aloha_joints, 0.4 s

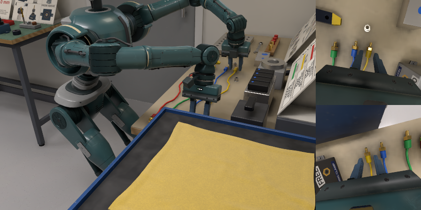R joints 104 31 -107 83 -87 94 -41, 530 -217 24, 0 -26 -97, -100 0 0, 31. L joints 115 34 -123 84 101 -85 133, 529 265 25, 0 26 -97, 100 0 0, 31. Torso joints 272. Base. Camera 798 -1014 547, -40 78 -48, 90 44 -4
[2.000, 0.593, -2.149, 1.465, 1.771, -1.478, 2.317, 0.28, 1.821, 0.546, -1.863, 1.442, -1.512, 1.640, -0.717, 0.28, 0.272, 0.000, 0.000, 0.000]

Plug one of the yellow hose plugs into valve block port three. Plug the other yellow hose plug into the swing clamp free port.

[1.977, 0.596, -2.149, 1.468, 1.754, -1.458, 2.326, 0.28, 1.802, 0.545, -1.870, 1.442, -1.523, 1.620, -0.709, 0.28, 0.271, 0.000, 0.000, 0.000]
